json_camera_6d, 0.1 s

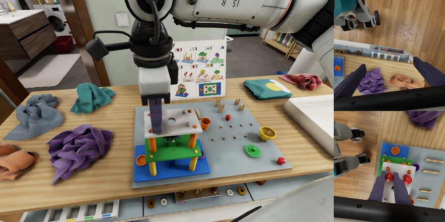R -26 32 373, 0 73 69, -13 -68 72, 21. L -407 109 128, 0 73 68, -91 28 -30, 128. Base. Head -24 43. Camera 521, 0 -73 -68
{"right": {"position": [-0.026, 0.032, 0.373], "rotation": [-0.992, 0.084, -0.094, -0.126, -0.680, 0.722], "gripper": 0.021}, "left": {"position": [-0.407, 0.109, 0.128], "rotation": [0.410, 0.622, -0.667, -0.912, 0.279, -0.300], "gripper": 0.128}, "base": [0.000, 0.000, 0.000], "head": [-0.421, 0.750]}

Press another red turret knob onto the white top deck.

{"right": {"position": [-0.026, 0.032, 0.373], "rotation": [-0.992, 0.085, -0.094, -0.127, -0.680, 0.722], "gripper": 0.033}, "left": {"position": [-0.407, 0.108, 0.129], "rotation": [0.409, 0.621, -0.668, -0.912, 0.279, -0.300], "gripper": 0.128}, "base": [0.000, 0.000, 0.000], "head": [-0.424, 0.750]}
